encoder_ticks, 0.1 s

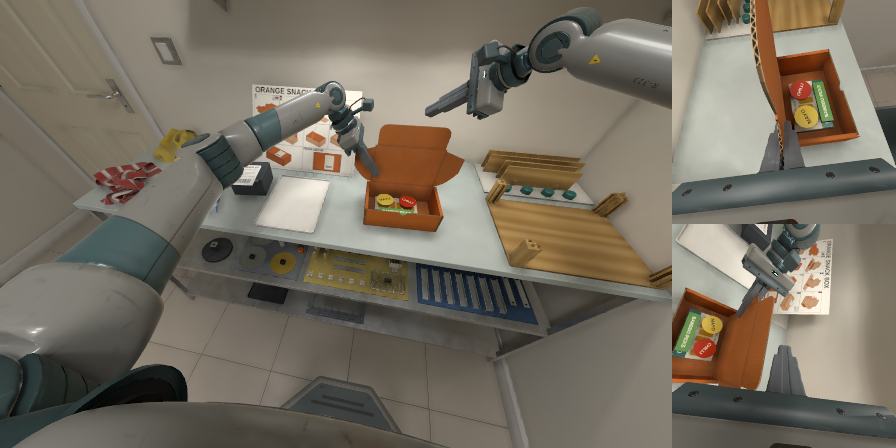R joints 107 41 -95 92 -84 47 -51, 784 -127 1153, 55 52 -66, 76 3 65, 0. L joints 81 18 -72 62 -79 75 -48, 766 -5 964, 2 -58 -82, -100 -4 0, 2. Torso joints 672. Base. Head 10 48. Camera 134 13 1395, 66 12 -75, 17 -98 0
3266,2518,965,3090,1091,2583,1469,0,2973,2251,1224,2750,1150,2896,1502,2,672,0,0,2048,2163,2594

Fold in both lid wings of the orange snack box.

3225,2477,942,3052,1049,2525,1481,0,2973,2251,1224,2751,1149,2896,1503,0,672,0,0,2048,2164,2593
